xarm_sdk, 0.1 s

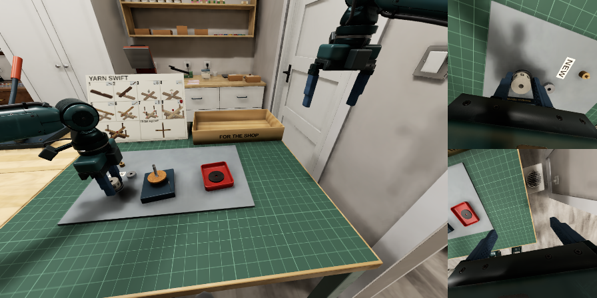R 502 -316 259, 1 0 -100, 0 -100 0, 110. L 480 268 45, 0 0 -100, 100 7 0, 41. Base. Camera 118 -9 382, 83 -8 -54, -10 -99 0
right.set_servo_cartesian([501.5, -316.4, 259.1, -179.9, -0.5, -0.1])
right.set_gripper_position(850)
left.set_servo_cartesian([480.4, 267.8, 45.0, 179.9, 0.1, 94.3])
left.set_gripper_position(314)
base.move(0.0, 0.0, 0.0)

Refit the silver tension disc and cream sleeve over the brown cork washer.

right.set_servo_cartesian([501.1, -316.6, 259.3, -179.9, -0.5, -0.1])
left.set_servo_cartesian([481.1, 265.2, 83.9, 180.0, 0.1, 94.2])
left.set_gripper_position(243)
base.move(-0.1, 0.0, 0.0)
